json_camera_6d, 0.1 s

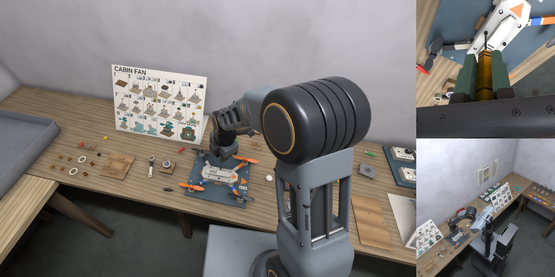R 52 64 734, 0 62 79, 53 67 -52, 17. Base. Head 8 52. Camera 748, 0 -62 -79
{"arm": {"position": [0.052, 0.064, 0.734], "rotation": [0.849, -0.415, 0.328, 0.529, 0.668, -0.524], "gripper": 0.017}, "base": [0.000, 0.000, 0.000], "head": [0.141, 0.908]}

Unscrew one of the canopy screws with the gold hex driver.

{"arm": {"position": [0.051, 0.065, 0.734], "rotation": [0.997, -0.060, 0.052, 0.079, 0.785, -0.615], "gripper": 0.000}, "base": [0.000, 0.000, 0.000], "head": [0.141, 0.908]}
